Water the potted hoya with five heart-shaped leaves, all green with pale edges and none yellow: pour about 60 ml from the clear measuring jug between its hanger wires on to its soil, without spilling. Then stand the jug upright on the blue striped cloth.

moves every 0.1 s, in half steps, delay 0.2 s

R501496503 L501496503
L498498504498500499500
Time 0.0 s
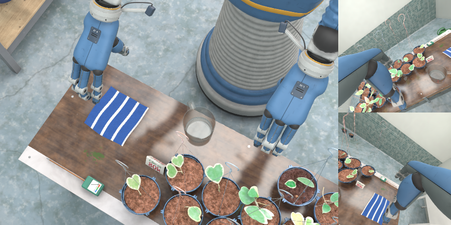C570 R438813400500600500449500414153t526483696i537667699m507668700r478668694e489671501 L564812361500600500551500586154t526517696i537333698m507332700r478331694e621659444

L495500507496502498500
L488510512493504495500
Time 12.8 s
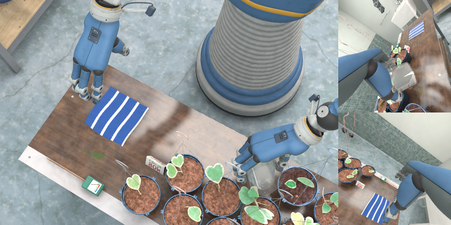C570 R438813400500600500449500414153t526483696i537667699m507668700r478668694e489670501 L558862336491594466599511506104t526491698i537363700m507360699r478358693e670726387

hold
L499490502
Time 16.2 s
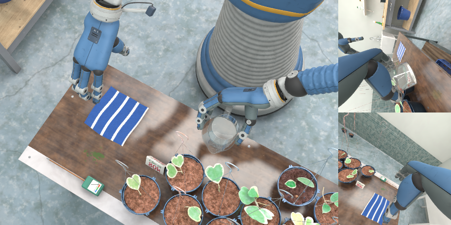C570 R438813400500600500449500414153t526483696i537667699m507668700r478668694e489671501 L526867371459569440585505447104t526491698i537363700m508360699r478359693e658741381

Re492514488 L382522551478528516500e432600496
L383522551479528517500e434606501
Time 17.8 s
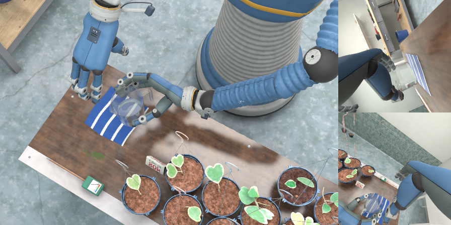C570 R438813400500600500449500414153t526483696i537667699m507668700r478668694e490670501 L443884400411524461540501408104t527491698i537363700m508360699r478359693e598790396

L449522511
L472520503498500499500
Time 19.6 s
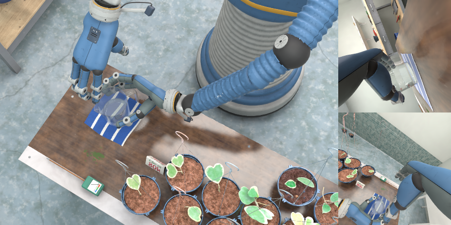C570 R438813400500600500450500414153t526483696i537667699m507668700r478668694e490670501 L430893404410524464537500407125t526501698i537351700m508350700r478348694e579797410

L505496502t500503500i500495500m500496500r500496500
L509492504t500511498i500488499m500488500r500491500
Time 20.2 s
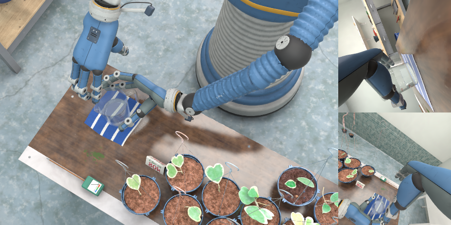C570 R438813400500600500449500414153t526483696i537667699m507668700r478668694e490670501 L431892404410524464537499407154t526516696i537333699m507333700r478335694e580796410

L565438522e563458442
L572418525e573448438
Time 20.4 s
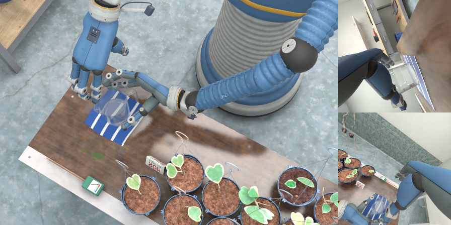C570 R438813400500600500450500414153t526483696i537667699m507668700r478668694e490670501 L434890405410524464537499407154t526517696i537333699m507332699r478332694e584795406

L575406529e581444440
L576396531e581440444
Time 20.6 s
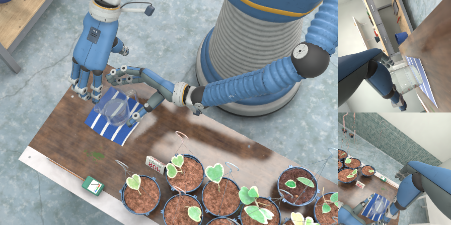C570 R438813400500600500450500414153t526483696i537667699m507668700r478668694e490671501 L440885407410525463538499407154t526518696i537333698m507332699r478332694e590791400

L574394530e583446451
L567402527e572452462
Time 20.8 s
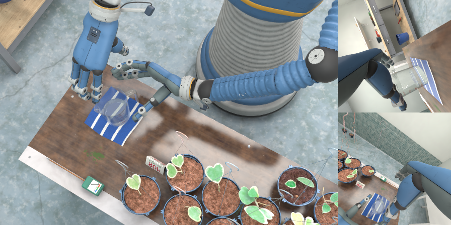C570 R438813400500600500450500414153t526483696i537667699m507668700r478668694e489670501 L446877410410525463538499407154t526517696i537333698m507332699r478332694e599787394

L558414523e559460471
L542438519e539470482
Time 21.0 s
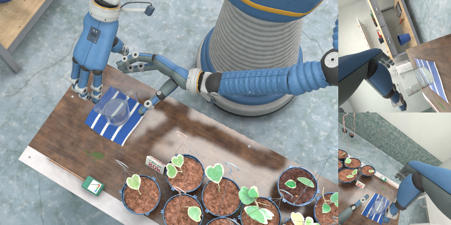C570 R438813400500600500450500414153t526483696i537667699m507668700r478668694e489671501 L452868412410525463538499407154t526517696i537333698m507332699r478332694e607782389

L526458511e522480490
L513480506e503488497
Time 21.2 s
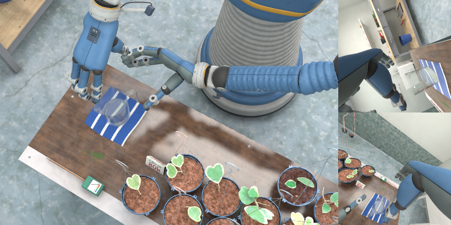C570 R438813400500600500450500414153t526483696i537667699m507668700r478668694e489670501 L457861414410525464537499407154t526517696i537333698m507332699r478332694e614779386

Le496494500
L503496503
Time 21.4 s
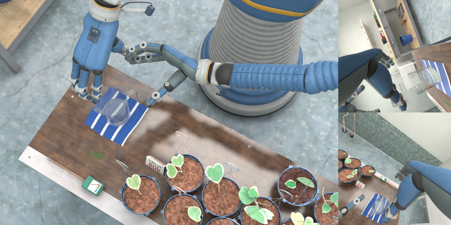C570 R438813400500600500450500414153t526483696i537667699m507668700r478668694e489671501 L459858415410525464537499407154t526517696i537333698m507332699r478332694e618777385

hold
hold
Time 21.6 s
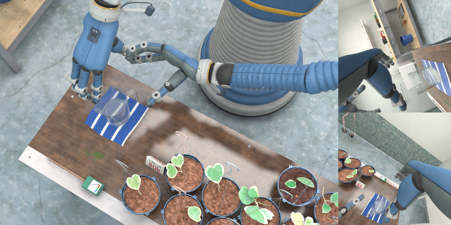C570 R438813400500600500450500414153t526483696i537667699m507668700r478668694e489671501 L459857415410525464537500407154t526517696i537333698m507332699r478332694e618777385

hold
hold
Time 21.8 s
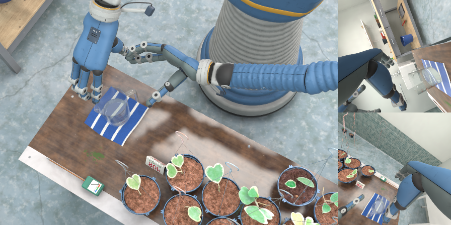C570 R438813400500600500450500414153t526483696i537667699m507668700r478668694e489671501 L459857415410524464537500407154t526517696i537333698m507332699r478332694e618777385

L504496502
L505496502
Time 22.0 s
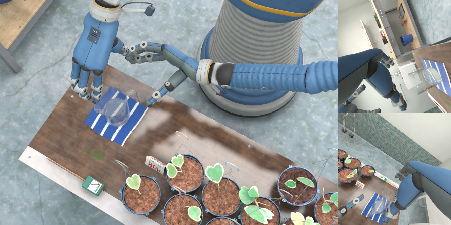C570 R438813400500600500450500414153t526483696i537667699m507668700r478668694e489671501 L459857415410524464537500407154t526517696i537333698m507332699r478332694e618777385

hold
hold
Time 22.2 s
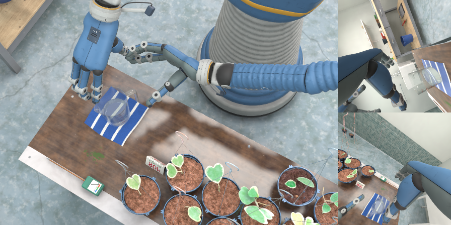C570 R438813400500600500450500414153t526483696i537667699m507668700r478668694e489671501 L459857415410524464537500407154t526517696i537333698m507332699r478332694e618777385

hold
hold
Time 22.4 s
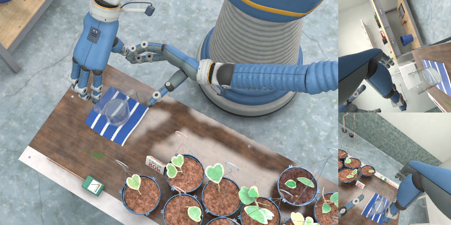C570 R438813400500600500449500414153t526483696i537667699m507668700r478668694e489671501 L460857415410524464537500407154t526517696i537333698m507332699r478332694e619777385

hold
hold
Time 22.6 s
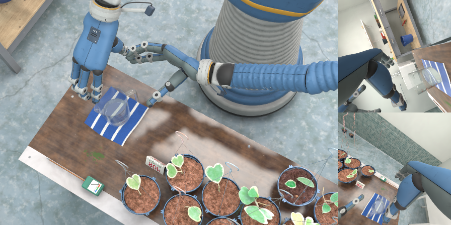C570 R438813400500600500449500414153t526483696i537667699m507668700r478668694e489671501 L460857415410524464537500407154t526517696i537333698m507332699r478332694e619777385

hold
hold
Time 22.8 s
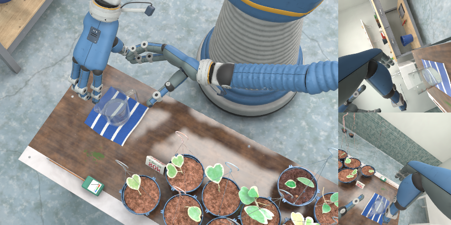C570 R438813400500600500449500414153t526483696i537667699m507668700r478668694e489671501 L460857415410524464537500407154t526517696i537333698m507332699r478332694e619777385

hold
hold
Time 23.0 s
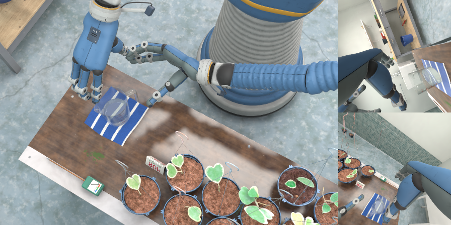C570 R438813400500600500449500414153t526483696i537667699m507668700r478668694e489671501 L460857415410524464537500407154t526517696i537333698m507332699r478332694e619777385

hold
hold
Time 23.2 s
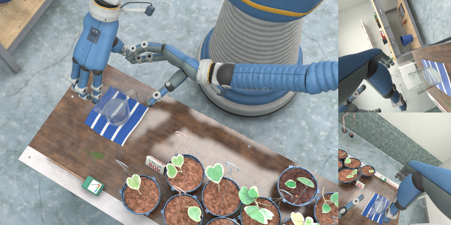C570 R438813400500600500449500414153t526483696i537667699m507668700r478668694e489671501 L460857415410524464537500407154t526517696i537333698m507332699r478332694e619777385

hold
hold
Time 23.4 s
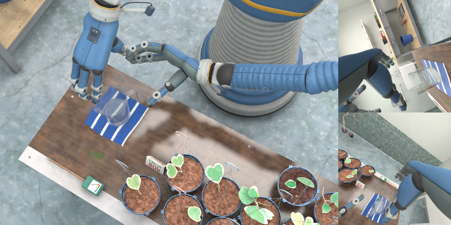C570 R438813400500600500449500414153t526483696i537667699m507668700r478668694e489671501 L460857415410524464537500407154t526517696i537333698m507332699r478332694e619777385

hold
hold
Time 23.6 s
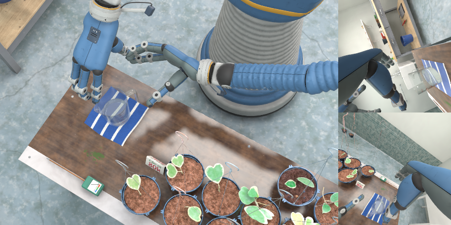C570 R438813400500600500449500414153t526483696i537667699m507668700r478668694e489671501 L460857415410524464537500407154t526517696i537333698m507332699r478332694e619777385

hold
hold
